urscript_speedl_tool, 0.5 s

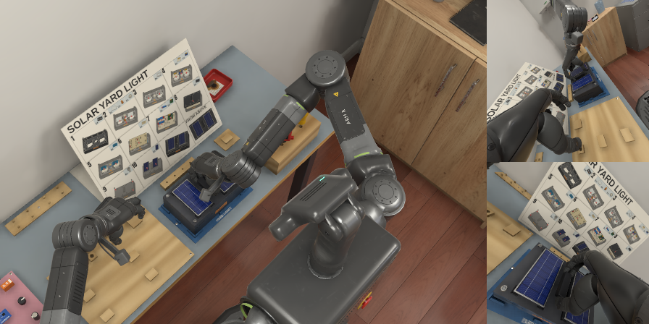R -8 1446 772, 0 100 0, -72 0 70, 47, tips 15 13 124, 24 74 125, 6 74 125, -10 43 56, -22 42 51. L -189 1361 602, 7 99 12, -51 14 -85, 64, tips 15 -8 124, 24 -86 125, 6 -86 125, -10 -40 66, -22 -39 60. Base. Camera 2347, 6 86 50, 100 -6 0

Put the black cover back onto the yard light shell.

speedl(in_tool([0.001, 0.000, 0.004, 0.00, 0.00, 0.00]), a=5) # right
rq_move(110) # right
set_thumb([-0.002, -0.046, 0.006]) # right
set_index([0.003, 0.030, 0.004]) # right
set_middle([0.000, 0.024, 0.005]) # right
set_ring([0.000, 0.000, 0.000]) # right
set_little([0.000, 0.000, 0.000]) # right
speedl(in_tool([0.000, 0.000, 0.000, 0.00, 0.00, 0.00]), a=5) # left
rq_move(86) # left
set_thumb([0.000, 0.000, 0.000]) # left
set_index([0.000, 0.000, 0.000]) # left
set_middle([0.000, 0.000, 0.000]) # left
set_ring([0.000, 0.000, 0.000]) # left
set_little([0.000, 0.000, 0.000]) # left
set_base([0.000, 0.000, 0.000])
